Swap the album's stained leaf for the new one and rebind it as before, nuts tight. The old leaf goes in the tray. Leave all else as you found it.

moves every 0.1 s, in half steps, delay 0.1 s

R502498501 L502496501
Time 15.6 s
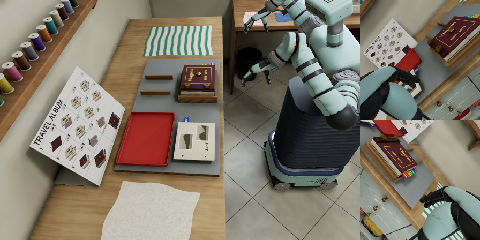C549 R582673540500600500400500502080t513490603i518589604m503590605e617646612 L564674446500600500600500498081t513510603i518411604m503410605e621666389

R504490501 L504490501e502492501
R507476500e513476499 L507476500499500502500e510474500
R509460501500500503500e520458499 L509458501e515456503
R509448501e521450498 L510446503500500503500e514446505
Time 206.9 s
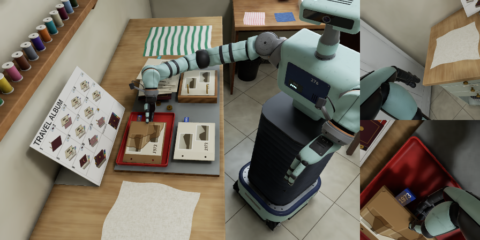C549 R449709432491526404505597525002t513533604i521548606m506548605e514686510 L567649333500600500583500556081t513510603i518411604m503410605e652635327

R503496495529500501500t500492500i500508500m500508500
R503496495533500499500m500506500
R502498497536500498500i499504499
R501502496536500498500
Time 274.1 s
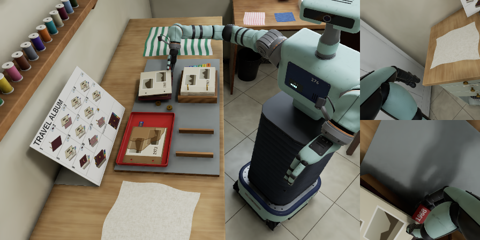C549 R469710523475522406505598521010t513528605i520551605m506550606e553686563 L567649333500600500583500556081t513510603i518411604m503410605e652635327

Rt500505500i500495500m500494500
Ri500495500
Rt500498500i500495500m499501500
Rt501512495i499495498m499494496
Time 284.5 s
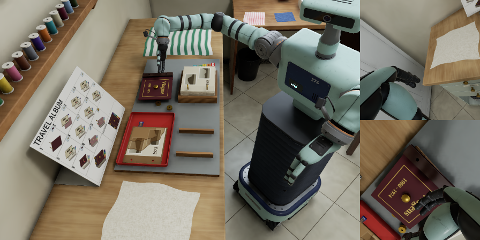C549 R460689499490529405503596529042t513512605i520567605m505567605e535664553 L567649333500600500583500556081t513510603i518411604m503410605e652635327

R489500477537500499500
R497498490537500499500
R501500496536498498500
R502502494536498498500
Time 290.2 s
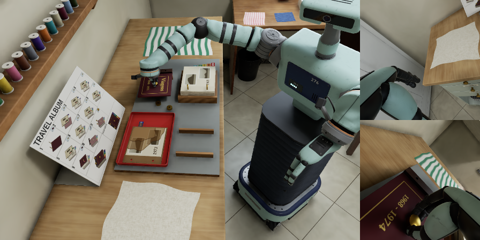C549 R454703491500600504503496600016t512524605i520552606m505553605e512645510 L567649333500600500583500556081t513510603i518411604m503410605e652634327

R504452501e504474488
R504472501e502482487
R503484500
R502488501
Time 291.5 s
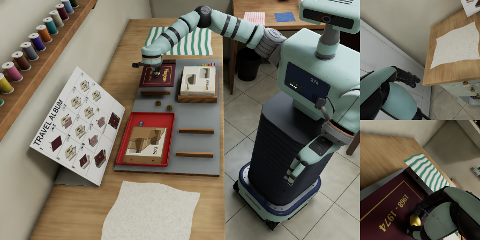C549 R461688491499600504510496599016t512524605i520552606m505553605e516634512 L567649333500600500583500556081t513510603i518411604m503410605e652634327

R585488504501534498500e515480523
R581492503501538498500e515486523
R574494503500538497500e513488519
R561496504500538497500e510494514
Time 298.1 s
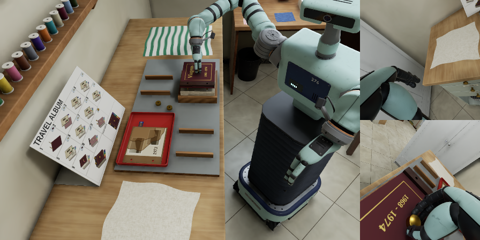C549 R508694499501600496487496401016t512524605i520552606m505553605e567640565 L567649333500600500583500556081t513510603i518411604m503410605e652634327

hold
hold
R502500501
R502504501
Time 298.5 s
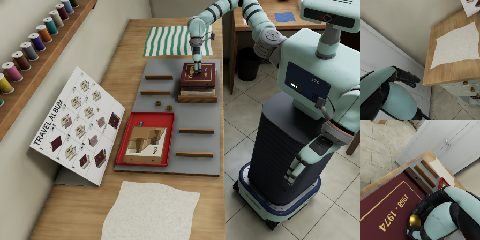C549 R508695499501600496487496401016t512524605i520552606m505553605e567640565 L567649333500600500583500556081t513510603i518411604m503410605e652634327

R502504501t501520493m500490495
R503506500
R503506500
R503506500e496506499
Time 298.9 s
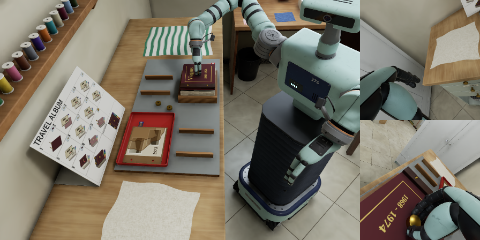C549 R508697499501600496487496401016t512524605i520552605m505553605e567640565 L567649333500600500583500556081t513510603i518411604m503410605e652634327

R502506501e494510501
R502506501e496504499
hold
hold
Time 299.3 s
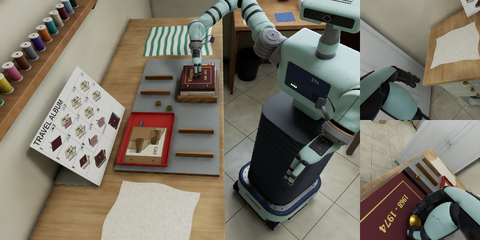C549 R508699499501600496487497401016t512524604i520552605m505553605e566641565 L567649333500600500583500556081t513510603i518411604m503410605e652635327

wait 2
R503498500t501510497i499495498m500495498
Rt500499500i500499500m500499500
Ri500501500m500501500
R502498501500502500500t500499500i500502500m500502500
Rt500498500i500502500m500502500
R502494501t500497500i500503500m500503500
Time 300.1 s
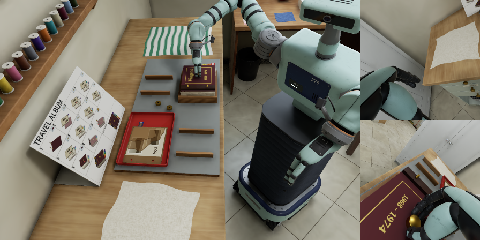C549 R508699499501600497487497401019t511522604i520554606m505555605e566641565 L567649333500600500583500556081t513510603i518411604m503410605e652635327

R503478500t501491500i500509500m500508500
R500460497500496500500i500509500m500508500
R487454484502476501500t501495500
R472456468500456503500
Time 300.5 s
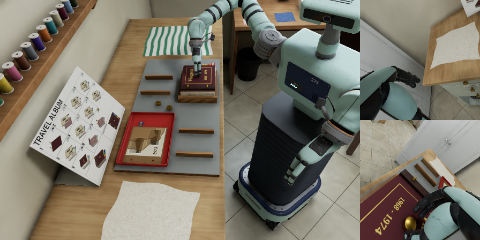C549 R507694498501600497490497401035t512515604i520563606m505563606e563640564 L567649333500600500583500556081t513510603i518411604m503410605e652635327

R458474453499440502500
R450492443500428500500
R447500440502424501500
R448500441502424504500
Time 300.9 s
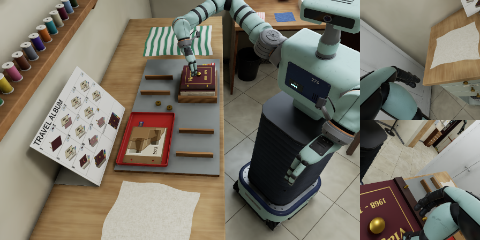C549 R497690487502600498539497408037t512514604i520564606m505564606e539640550 L567649333500600500583500556081t513510603i518411604m503410605e652635327

R450498443502424504500t500501500e399502394
R451496441500424503500
R450496440500424503500
R448504441502424504500
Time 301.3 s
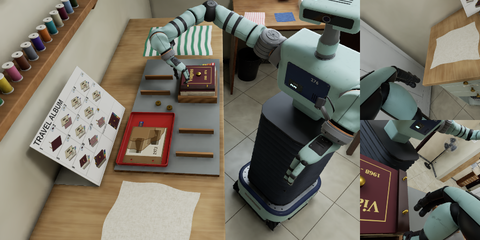C549 R486690476502600498579498439037t512514604i520564606m505564606e523640532 L567649333500600500583500556081t513510603i518411604m503410605e652635327

R449516444501426506500
R453532449501428506500
R467558467502442504500
R480576483502458504500
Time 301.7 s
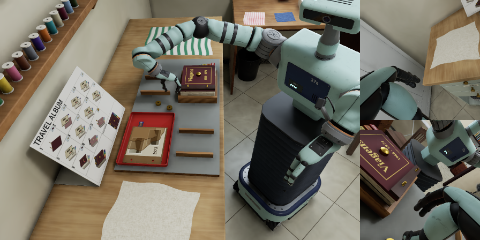C549 R475694463501600499600499492037t513515604i520564606m505564606e511643501 L567649333500600500583500556081t513510603i518411604m503410605e652635327

R488566496502474504500
R493544503502484504500
R499522504500492503500
hold
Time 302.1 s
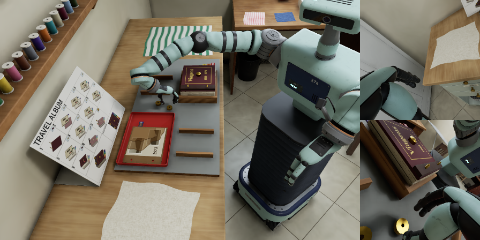C549 R471709460500600500599500516037t513515604i520564606m505564606e510651489 L567649333500600500583500556081t513510603i518411604m503410605e652635327

R503498502
hold
R503500502
R503508502
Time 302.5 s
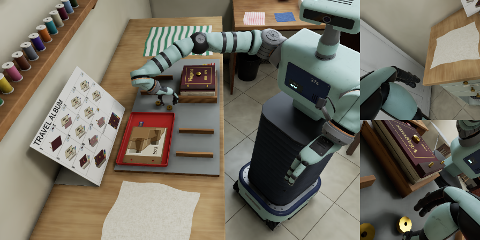C549 R471709460500600500599500516037t513515604i520564606m505564606e510651489 L567649333500600500583500556081t513510603i518411604m503410605e652635327

R506516502
R506522502
R505524503
R505522503
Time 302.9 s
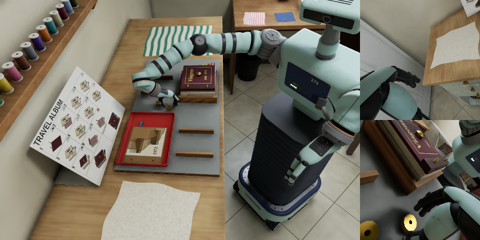C549 R471714461500600500599500516037t513515604i520564606m505564606e509653490 L567649333500600500583500556081t513510603i518411604m503410605e652635327

R504514501
R504506501
hold
hold
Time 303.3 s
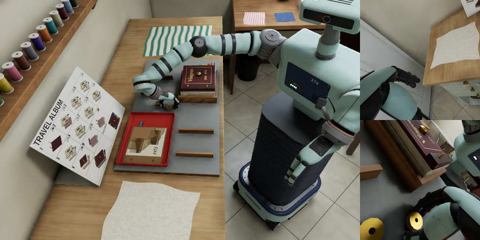C549 R471717461500600500599500516037t513515604i520564606m505564606e509656490 L567649333500600500583500556081t513510603i518411604m503410605e652635327

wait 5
Rt500505500i500494500m500494500
hold
Rt500505500i500494500m500494500
Rt500504500i500493500m500494500
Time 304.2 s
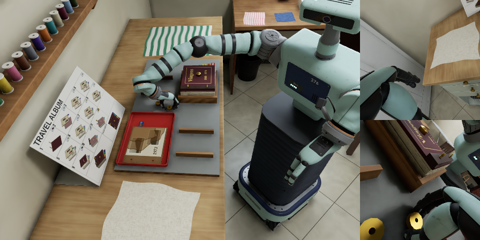C549 R471717461500600500599500516027t513519605i520559606m505558606e509656490 L567649333500600500583500556081t513510603i518411604m503410605e652635327

Rt500504500i500493500m500494500
Rt500504500i500493500m500494500
Rt500504499i499497499m500498499
R505498503t501514496i499493497m500495497
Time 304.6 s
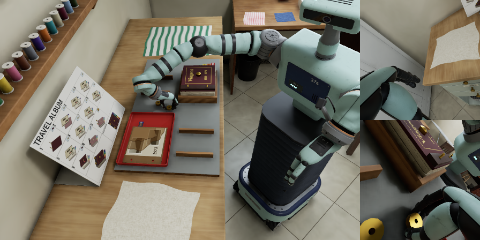C549 R471717461500600500599500516021t513520605i521554606m505554606e509655490 L567649333500600500583500556081t513510603i518411604m503410605e652635327

Rt502523492i498490496m500491495
Rt503525491i498488496m499489495
R504486501500498500500i498487496m499488495
R504468501500494500500
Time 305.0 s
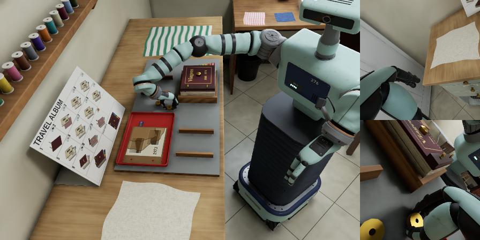C549 R471716461500600500599500516018t513523604i520553605m505554605e509655490 L567649333500600500583500556081t513510603i518411604m503410605e652635327

R503446502500490500500t502523492
R504422501500486500500
R510408503500478500500
R521404505500466500500
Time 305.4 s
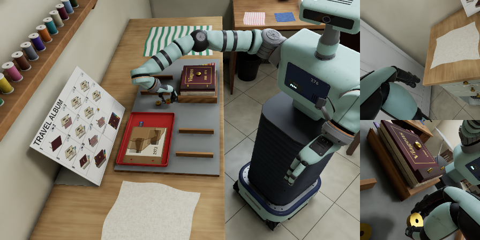C549 R471703461500600500597500525018t513523604i521553606m505554605e510648489 L567649333500600500583500556081t513510603i518411604m503410605e652635327

R539422511500448500500
R563454518503430500500
R577476523503418500500
R580486525501414498500
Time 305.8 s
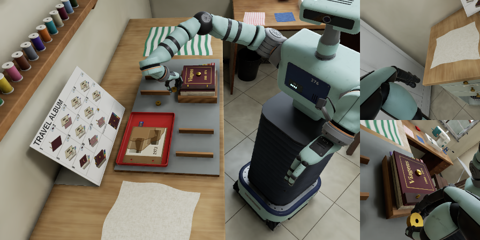C549 R483689464499600500571501571018t513523604i521552606m505554605e516629498 L567649333500600500583500556081t513510603i518411604m503410605e652635327

R580492525500412497500
R580494525501414498500
R580496525501414498500
R580498522501414498500
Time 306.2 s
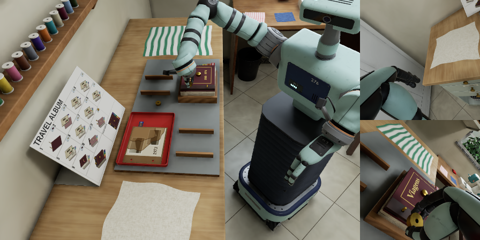C549 R501688469499600500512500599018t513523604i521552606m505554605e522621511 L567649333500600500583500556081t513510603i518411604m503410605e652635327

R577500523501418498500
R571500524501422498500
R553506518501440498500
R530516509500468497500
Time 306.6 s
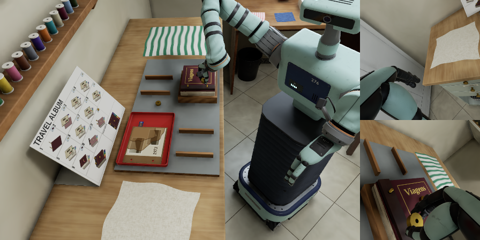C549 R516689474499600500456499590018t513523604i521552606m505554605e527619521 L567649333500600500583500556081t513510603i518411604m503410605e652635327

R512518504500488497500
R504508501
hold
hold
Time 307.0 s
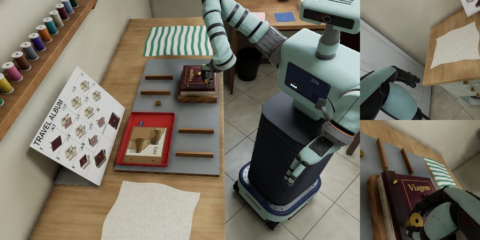C549 R517692474500600500452500587018t513523604i521552606m505554605e526620521 L567649333500600500583500556081t513510603i518411604m503410605e652635327

hold
R500502503
R499508502
R502508501
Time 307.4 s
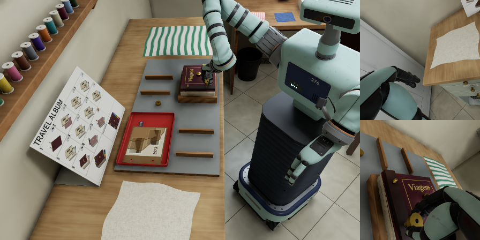C549 R517693474500600500452500588018t513523604i521552606m505554605e526620521 L567649333500600500583500556081t513510603i518411604m503410605e652635327

R502506501
hold
R502502501
hold
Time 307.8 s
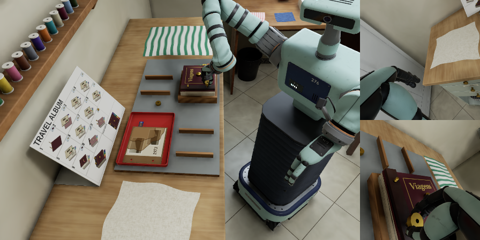C549 R517694474500600500452500588017t513523604i521552606m505554605e526621521 L567649333500600500583500556081t513510603i518411604m503410605e652635327

hold
hold
hold
R500498503
R502498504
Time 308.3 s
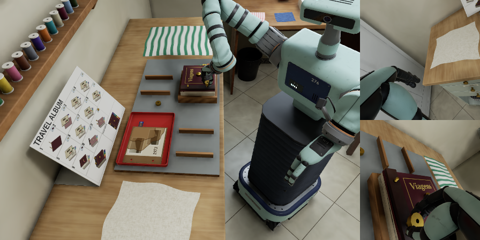C549 R517694474500600500452500588017t512523604i521552606m505554605e526621521 L567649333500600500583500556081t513510603i518411604m503410605e652635327

R503498502
R503496500
R501496498
hold
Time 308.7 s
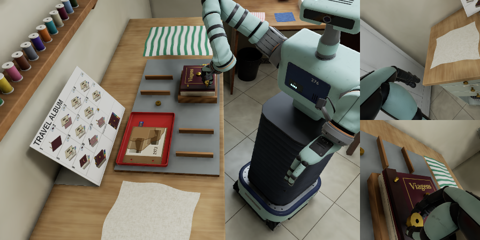C549 R517694474500600500452500588017t512523604i521552606m505554605e526621520 L567649333500600500583500556081t513510603i518411604m503410605e652635327

R500494503
R499494504
hold
R502498501
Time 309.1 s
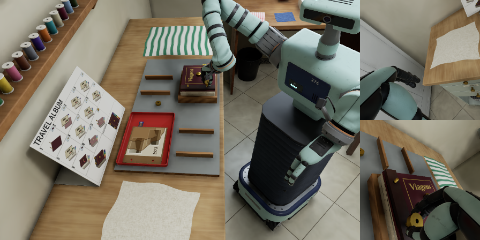C549 R517693474500600500452500588017t512523604i521552606m505554605e526621521 L567649333500600500583500556081t513510603i518411604m503410605e652635327

R502500501
R502502501
hold
R502500501
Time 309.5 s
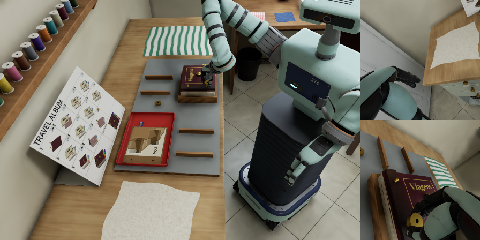C549 R517694474500600500452500588017t512523604i521552606m505554605e526621521 L567649333500600500583500556081t513510603i518411604m503410605e652635327

hold
R503500502
R503502502
hold
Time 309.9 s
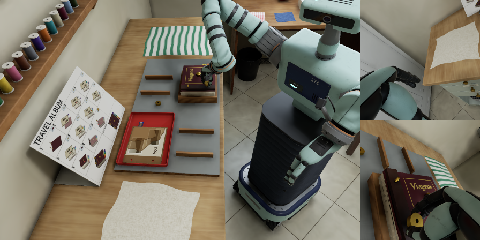C549 R517694474500600500452500588017t512523604i521552606m505554605e525621520 L567649333500600500583500556081t513510603i518411604m503410605e652635327

R502500501
R502500501
R502500501i497487495m500489496
R502500501
